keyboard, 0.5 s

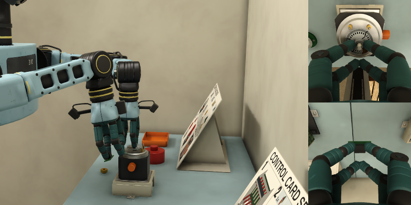R -98 312 970, 20 98 -3, 10 1 100, 12, tips 19 -13 130, 19 15 130, -19 5 130, -19 -5 130. L -75 359 1212, 0 100 0, -10 0 -99, 11, tips 19 13 131, 19 -14 130, -19 -6 128, -19 5 129. Base. Camera 513, 0 19 98, 100 -1 0

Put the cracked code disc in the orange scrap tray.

R> x12 L> d1 r31 w9 x11 thumb 0 5 3 index 0 -8 4 middle 0 -7 5 ring 0 7 4
